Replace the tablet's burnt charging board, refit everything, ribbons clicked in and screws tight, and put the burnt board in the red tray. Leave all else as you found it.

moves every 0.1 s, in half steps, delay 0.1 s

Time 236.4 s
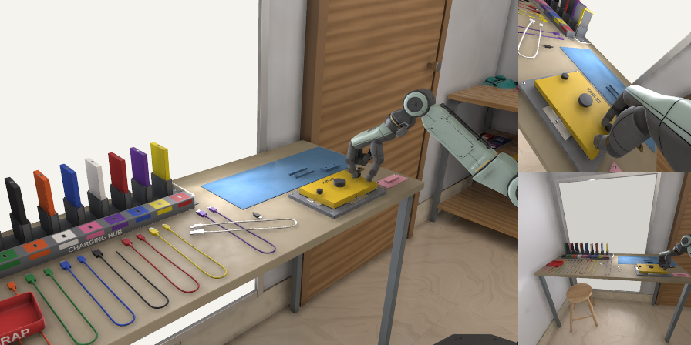C523 R578630563499600500413499550011t521536648i521580650m508552590r487548579e667612504

R521502541i498498500
R509502545i497494499
R485504532i499488498
R463500523
R458500515i500499500
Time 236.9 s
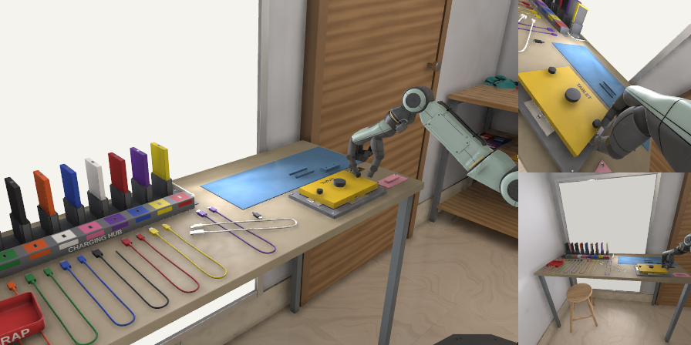C523 R579631571500600500413500550012t520534648i520578650m508552590r487548579e663612508

R468500498i500502500
R478500480t500501500
R480500470t504505500
R482500464t509506500
R497500463t513510500
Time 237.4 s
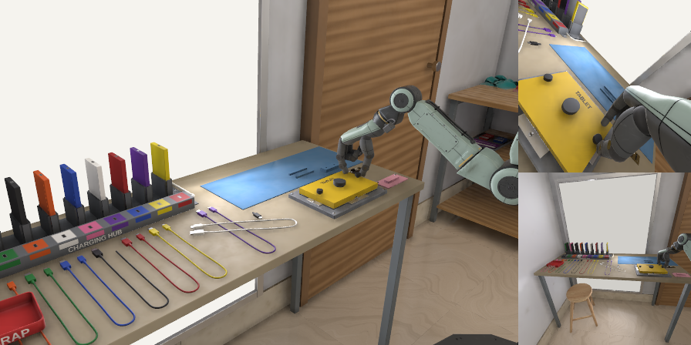C523 R572631571501600500414501550017t511528648i521578650m508552590r487548579e659611511

R520502469t513514499
R538502478t503505499
R541500484t498499500
R531500500
R521500519t497498500
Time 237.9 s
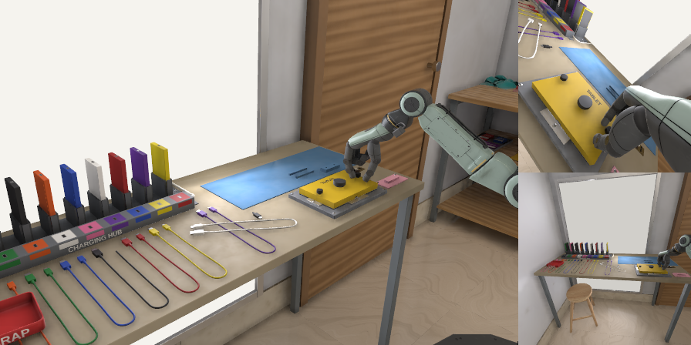C523 R577631563500600500413500550010t522536648i521578650m508552590r487548579e666612505

R519502533i499499500
R522502540
R523502538i496499500
R521504523i497490498
Ri499489498
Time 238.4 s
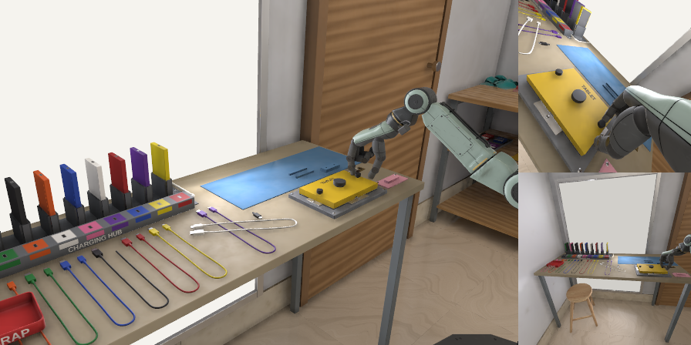C523 R580630568500600500413500549015t519535648i520586651m508552590r487548579e666612506

Ri499494499
R496500496i500499500
hold
R488500504i499501500
R472500512
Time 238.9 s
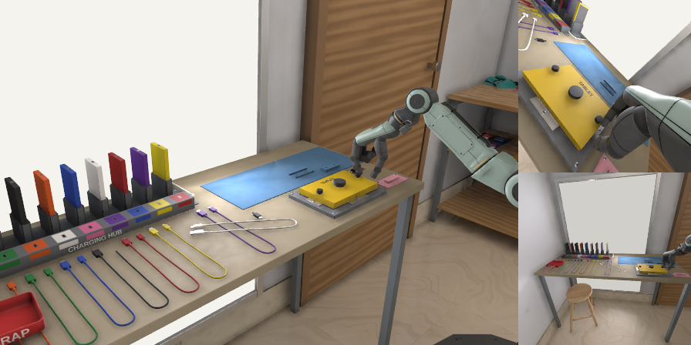C523 R582631569500600500414500551011t519535648i521576650m508552590r487548579e666612505

R462500517i499502500
R460500523
R466500513
R475500490
R479500472
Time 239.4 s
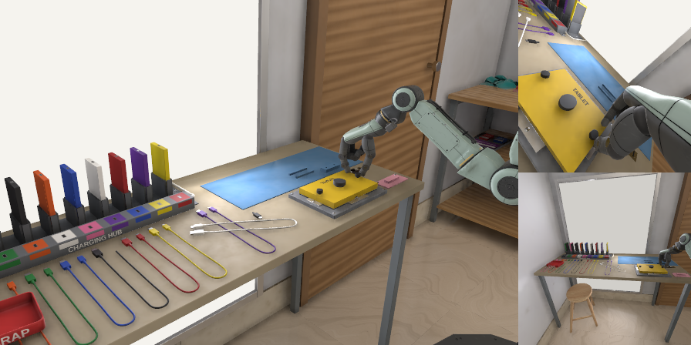C523 R573631573501600500413501550014t517531649i521577650m508552590r487548579e659611511

R478500466t507505500i500501500
R489500465t512508500
R511500468t516513499
R530502476t510512498
R540500478t500502500
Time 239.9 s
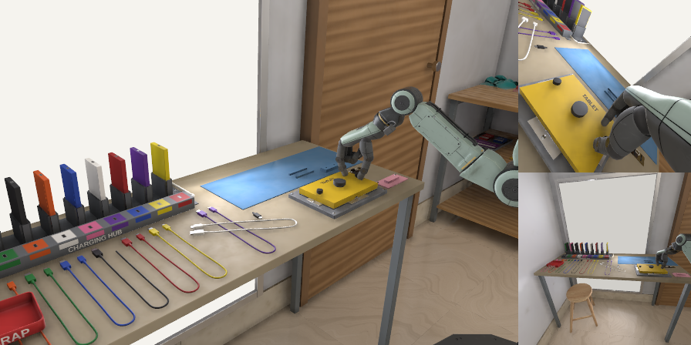C523 R571630566500600500413500550015t519531649i521578650m508552590r487548579e661612509

R538498490t496498501
R526500512
R518502527t498498500
R521502537t499499500
R515502544i498497500
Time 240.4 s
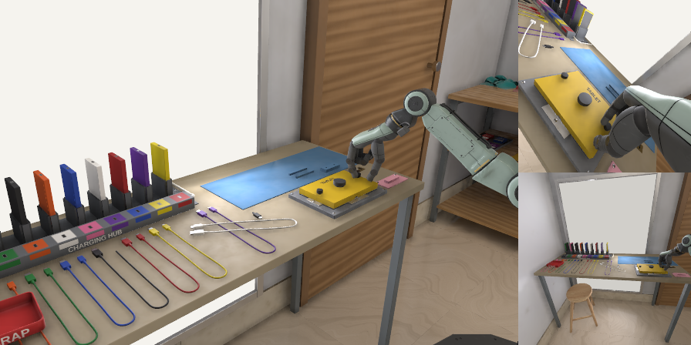C523 R578630563499600500413500549012t520535649i522580650m508552590r487548579e667612505

R496504538i498489499
R472500525i499490499
R458500519i500497500
R462500508i500501500
R475500490i500503500
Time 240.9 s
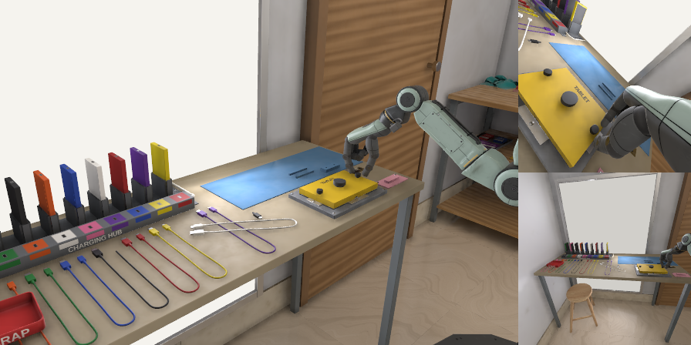C523 R575631573500600500414500550011t520534649i521575650m508552590r487548579e661611511

R480500474
R478500466t506506499
R488500463t511507499
R510500466t515513499
R529502474t510512498
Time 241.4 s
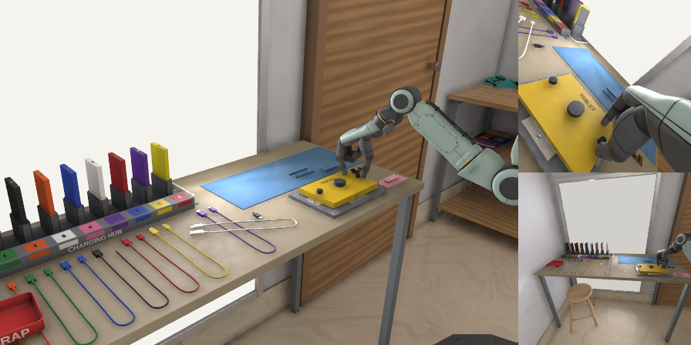C523 R571630567501600500413500550019t515527649i521578650m508552590r487548579e660611510

R541500479t501502500
R538500492t497498501
R526500512t496497501
R518502527
R521502537
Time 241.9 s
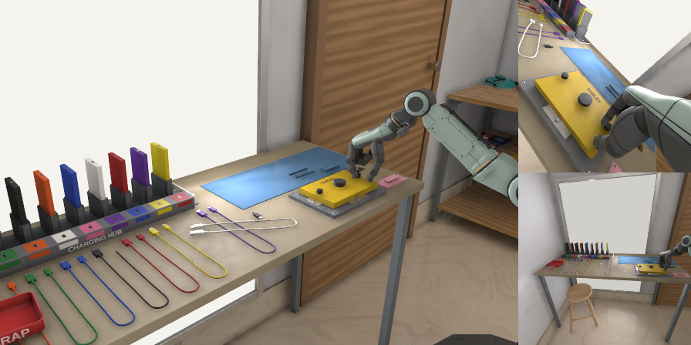C523 R578630563499600500413500550012t521535649i522580651m508552590r487548579e667612505

R515502544t499499500i498497499
R496504538i498489498
R472500525i499490498
R458500519i499498500
R462500508i500501500
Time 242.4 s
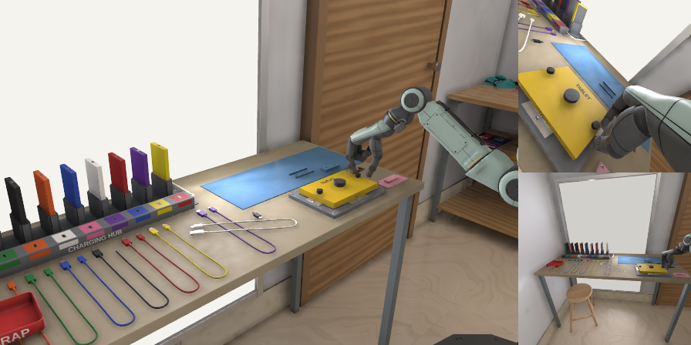C523 R578631572500600500414500550011t520534649i521577650m508552590r487548579e662612509

R474500488
R480500474i499502500
R478500466t506506499
R489500465t511508499i500501500
R511500468t514514499
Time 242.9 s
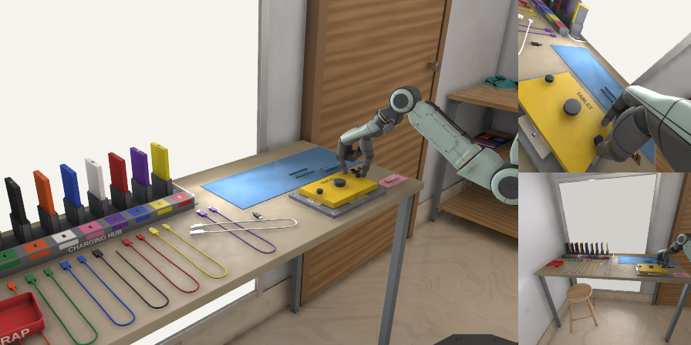C523 R571631570501600500414501550020t510526649i521578650m508552590r487548579e659611511

R529500474t509513498
R540500478t501502500
R538500490t497497501
R526500512t496496501
R518502527
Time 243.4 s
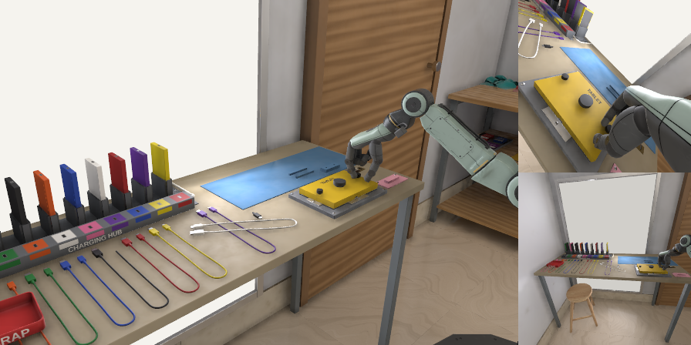C523 R578630563500600500413500550010t522537648i521578650m508552590r487548579e667612505

R521502537
R516500546i498499500
R498502550
R483502555i495499500
R468502539i497495499
